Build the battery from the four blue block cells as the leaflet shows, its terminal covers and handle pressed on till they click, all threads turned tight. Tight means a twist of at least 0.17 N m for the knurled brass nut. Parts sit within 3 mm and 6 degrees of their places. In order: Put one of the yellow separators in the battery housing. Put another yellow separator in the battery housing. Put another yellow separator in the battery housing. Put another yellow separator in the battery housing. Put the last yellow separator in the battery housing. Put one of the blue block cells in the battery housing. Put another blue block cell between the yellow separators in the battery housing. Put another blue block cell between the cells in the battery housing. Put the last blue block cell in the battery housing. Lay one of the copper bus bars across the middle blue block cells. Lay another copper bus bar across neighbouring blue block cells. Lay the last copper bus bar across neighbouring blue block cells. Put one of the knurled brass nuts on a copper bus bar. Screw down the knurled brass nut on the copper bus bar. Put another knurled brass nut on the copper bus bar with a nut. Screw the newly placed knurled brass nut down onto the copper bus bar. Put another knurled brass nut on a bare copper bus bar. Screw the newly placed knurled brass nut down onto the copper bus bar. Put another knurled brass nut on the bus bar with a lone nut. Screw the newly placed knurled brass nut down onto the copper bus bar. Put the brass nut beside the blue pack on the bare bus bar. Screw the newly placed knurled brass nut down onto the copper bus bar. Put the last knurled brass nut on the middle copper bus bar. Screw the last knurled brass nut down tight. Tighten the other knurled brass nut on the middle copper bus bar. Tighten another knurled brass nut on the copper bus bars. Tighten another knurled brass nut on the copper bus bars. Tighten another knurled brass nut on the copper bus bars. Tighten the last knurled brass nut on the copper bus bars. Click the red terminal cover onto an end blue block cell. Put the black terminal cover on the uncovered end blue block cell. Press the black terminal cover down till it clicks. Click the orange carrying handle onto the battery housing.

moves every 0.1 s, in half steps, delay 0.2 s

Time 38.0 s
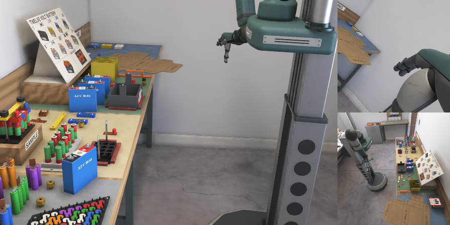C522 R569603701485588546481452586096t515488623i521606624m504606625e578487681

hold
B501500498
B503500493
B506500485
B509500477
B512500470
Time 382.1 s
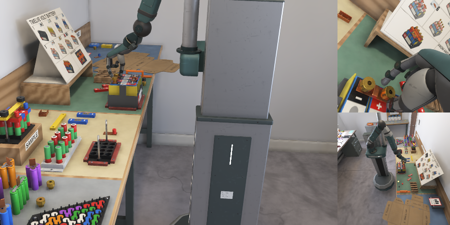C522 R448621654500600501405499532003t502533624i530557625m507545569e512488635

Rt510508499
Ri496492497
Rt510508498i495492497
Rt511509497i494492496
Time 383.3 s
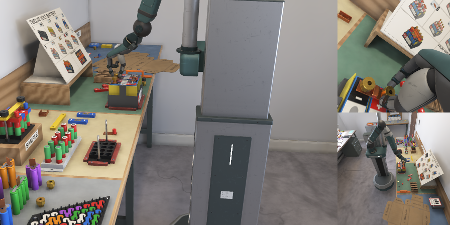C522 R448621654500600501405499532009t516529624i516561626m507545569e512489635

Rt492499500i507501500
Rt487503500i513497500
Rt486506500i513494500
Rt492507500i507493500
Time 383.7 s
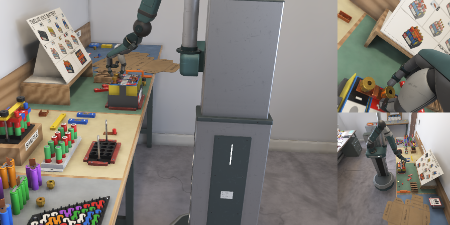C522 R448621654500600501405499532014t512526624i520564626m507545569e512488635

Rt501509499i500491498
Rt507512498i494489497
Rt509512498i493489497
Rt510508499i495492498
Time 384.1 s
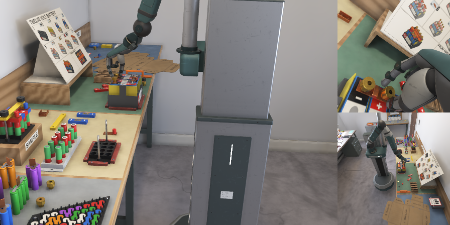C522 R448621654500600501405499532002t503533624i529555625m507545569e512488635

Rt510507499i496492497
Rt511508498i496493496
Rt511508497i495493496
Rt512509497i495492496
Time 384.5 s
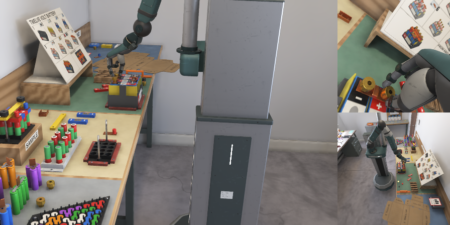C522 R448621654500600501405499532002t505533624i526556626m507545569e512488635

Rt512510497i495491497
Ri495490497
Rt510513496
hold
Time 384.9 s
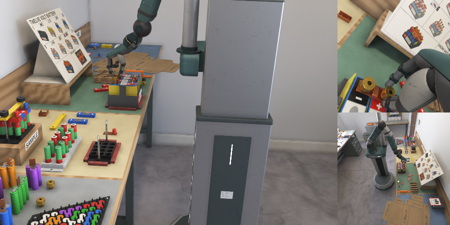C522 R448621654500600501405499532007t511530624i520559626m507545569e512489635

Rt503499500i499502500
Rt502496500i499505500
Rt500496500
Rt495497499i505503499
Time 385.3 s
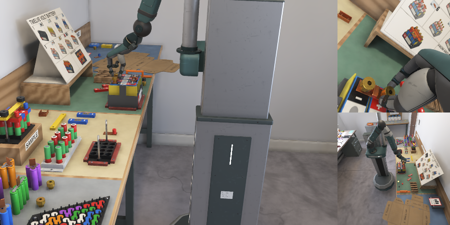C522 R448621654500600501405499532010t517528624i515562626m507545569e512488635

Rt489501500i511499500
Rt486505500i514495500
Rt489507500i510493500
Rt497509500i503492499
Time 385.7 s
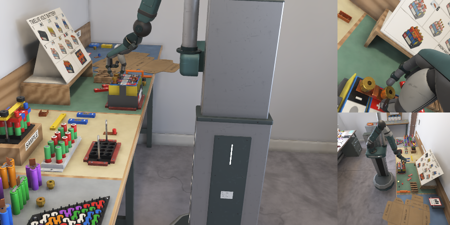C522 R448621654500600501405499532013t510526624i523564626m507545569e512488635

Rt505511499i496489498
Rt509512498i493488496
Rt510508499i494492497
hold
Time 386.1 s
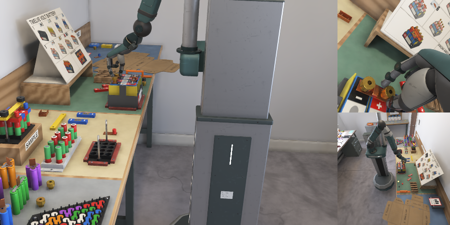C522 R448621654500600501405499532001t504534624i528555626m507545569e512488635

Rt510508498
Rt511508497i496492496
Rt512509497i495492496
Rt512510497i494492496
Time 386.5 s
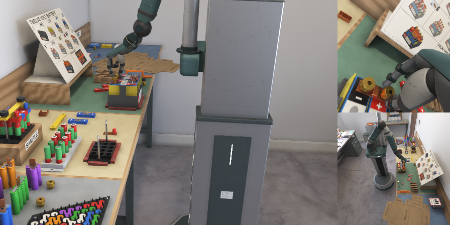C522 R448621654500600501405499532003t506533624i525556626m507545569e512488635

Rt511511497i494491497
Rt511512496
hold
Rt502500500i498501500
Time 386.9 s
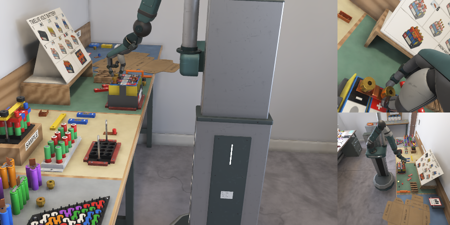C522 R448621654500600501405499532008t513529625i518560626m507545569e512489635

Rt500496500i498504500
Rt500495500i499505500
Rt496497499i502503499
Rt490500500i508500500
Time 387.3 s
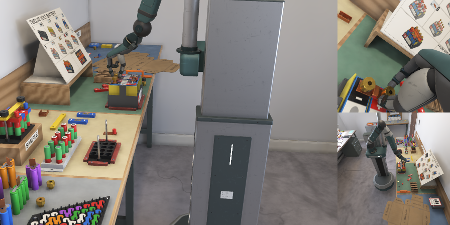C522 R448621654500600501405499532011t518527624i515563626m507545569e512488635

Rt486504500i513497500
Rt487506500i513494500
Rt494508499i506493499
Rt502510499i498490498
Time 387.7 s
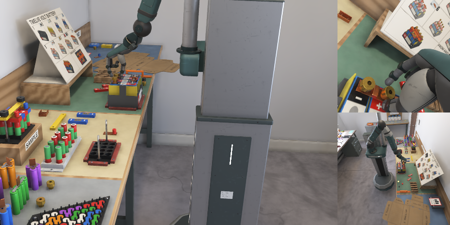C522 R448621654500600501405499532011t506527624i526563626m507545569e512488635

Rt508512499i494488497
Rt510509500i494491498
Rt510508499
Rt510508498i495493497
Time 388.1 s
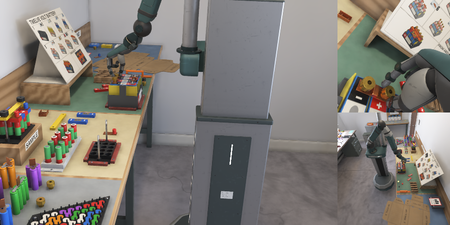C522 R448621654500600501405499532001t504534624i527555625m507545569e512488635

Rt510509497
Rt510510497i495492496
Rt511511497i495492496
Rt511511497i495491496
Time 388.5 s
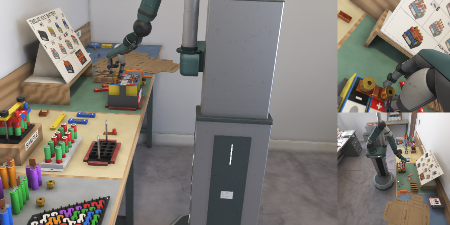C522 R448621654500600501405499532005t507531624i524557626m507545569e512488635

Rt510512496i495490496
hold
Rt504500499i497501500
Rt502498499i499503500
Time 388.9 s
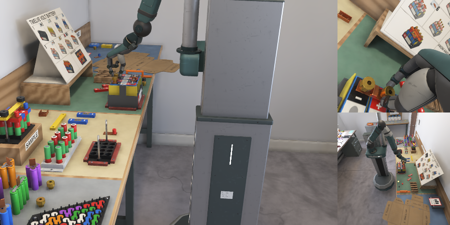C522 R448621654500600501405499532008t515529624i517559626m507545569e512488635

Rt502496500i499505500
Rt500497500i501504500
Rt494499500i506502500
Rt487502500i511498500
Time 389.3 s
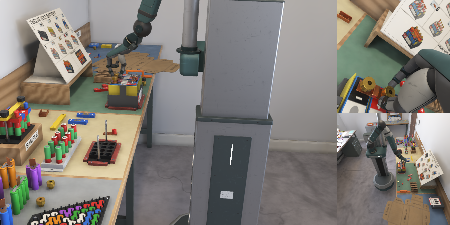C522 R448621654500600501405499532013t517526624i515563626m507545569e512488635

Rt485506500i513495500
Rt491507500i509493500
Rt499509500i501492499
Rt506511499i495489497
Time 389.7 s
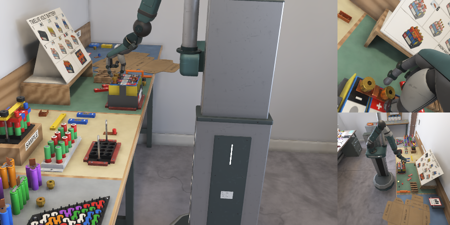C522 R448621654500600501405499532009t503529624i528561626m507545569e512488635

Rt509512498i493488496
Rt510508499i496492498
Rt510507499i496493498
Rt511507498i496493497
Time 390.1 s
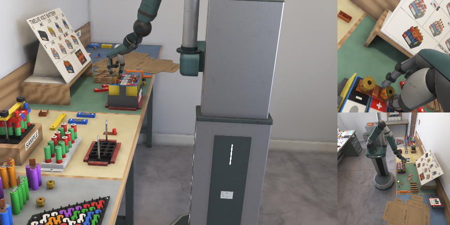C522 R448621654500600501405499532000t504535624i526555625m507545569e512488635

Ri495493496
Rt511509497i494492496
Rt511510497
Rt511511496i495491496
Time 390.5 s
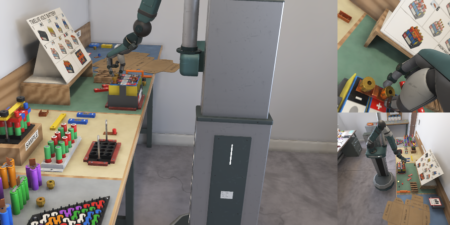C522 R448621654500600501405499532004t507532624i523557626m507545569e512488635

Rt510512496
hold
Rt504499500i499502500
Rt503496500i499505500
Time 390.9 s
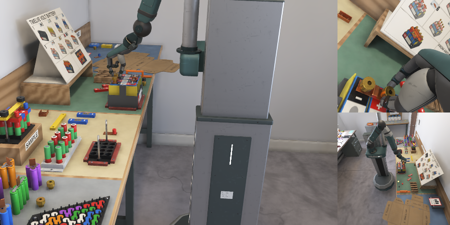C522 R448621654500600501405499532008t515529624i516560625m507545569e512489635

Rt501496500
Rt496497500i504503500
Rt489501500i509500500
Rt485505500i513496500
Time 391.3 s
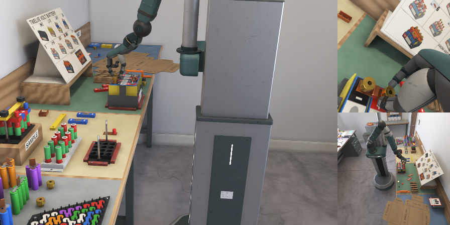C522 R448621654500600501405499532014t518526624i515564625m507545569e512488635

Rt487506500i511494500
Rt496508499i505492499
Rt504510499i497490498
Rt509512498i493488497
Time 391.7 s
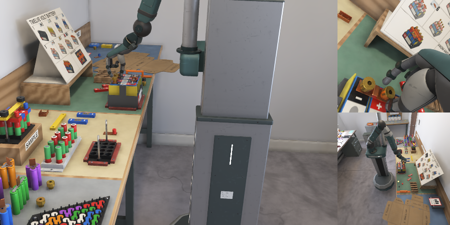C522 R448621654500600501405499532007t502530624i529560626m507545569e512488635

Rt510508499
Rt510507499i496493498
Ri496493497
Rt510508498i495493497
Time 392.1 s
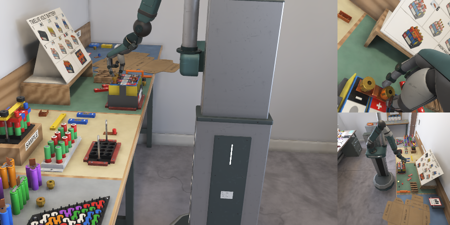C522 R448621654500600501405499532001t504534624i526555626m507545569e512488635

Rt511509497i495492496
Rt512510497i495492496
Rt512511497i496491496
Rt511512496i496490496
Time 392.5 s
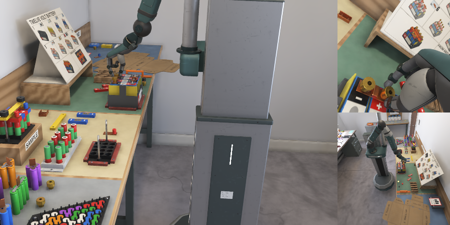C522 R448621654500600501405499532005t508531624i522558626m507545569e512488635

Rt510513496
Rt505500499i497501500
Rt503497499i499504500
Rt502496500i499505500
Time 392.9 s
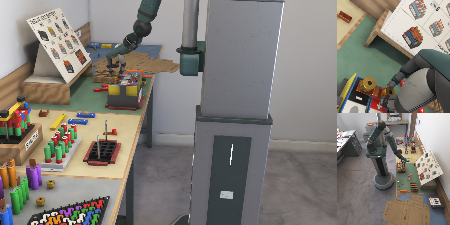C522 R448621654500600501405499532008t515529624i516560626m507545569e512488635

Rt498497500i501503500
Rt492499500i507501500
Rt486503500i512497500
Rt486506500i513494500
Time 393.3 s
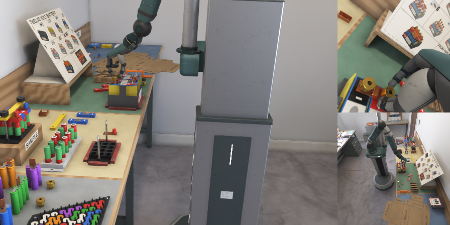C522 R448621654500600501405499532014t517526624i516565626m507545569e512488635

Rt492507500i507493500
Rt501509500i500491499
Rt507512499i494489497
Rt509512498i494488496
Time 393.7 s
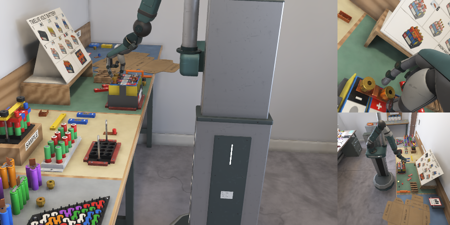C522 R448621654500600501405499532005t502532624i529558626m507545569e512488635

Rt510508499i496492497
Ri496492497
Rt511508498i495493497
Rt511508497i494492496
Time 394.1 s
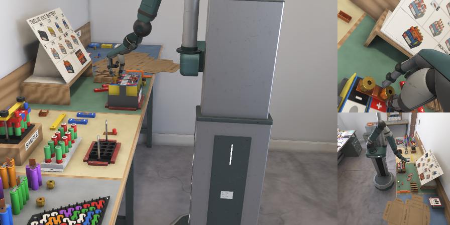C522 R448621654500600501405499532001t505534624i527555625m507545569e512488635

Rt512509497i494492496
Rt512510497i495491496
Ri496490496
Rt510513496
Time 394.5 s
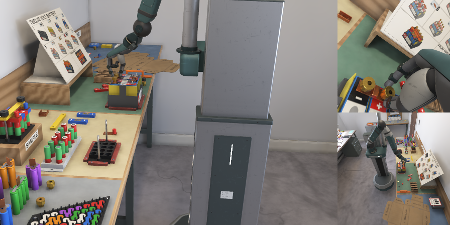C522 R448621654500600501405499532006t509530624i521559626m507545569e512489635

hold
Rt504499499i498502500
Rt502496499i498505500
Rt500496500
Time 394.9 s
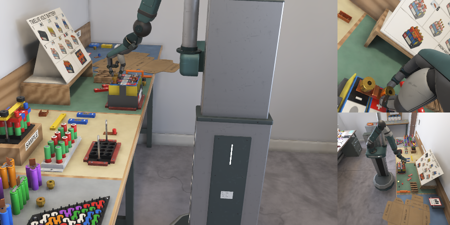C522 R448621654500600501405499532008t516529624i516560626m507545569e512489635

Rt495498500i505503500
Rt489501500i511499500
Rt486505500i514495500
Rt489507500i509493500
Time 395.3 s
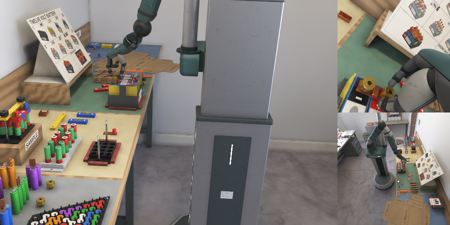C522 R448621654500600501405499532014t516526624i516565626m507545569e512488635

Rt497508500i502492499
Rt505511499i496489498
Rt509512498i494488496
Rt510508499i495492497
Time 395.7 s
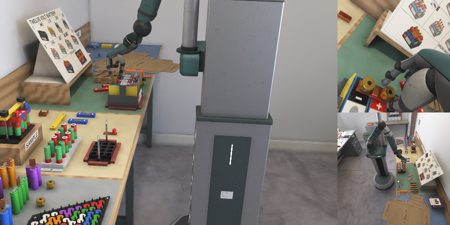C522 R448621654500600501405499532003t503533624i529557625m507545569e512488635

hold
Rt510508498i495493497
Rt511508498i495492497
Rt511509497i494492496
Rt512510497i495491496
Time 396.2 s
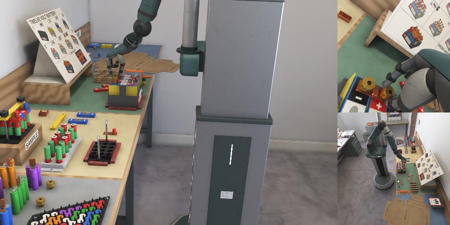C522 R448621654500600501405499532002t505533624i526556626m507545569e512488635

Ri495491496
Rt511512496
Rt509513496
Rt504500499i498501500
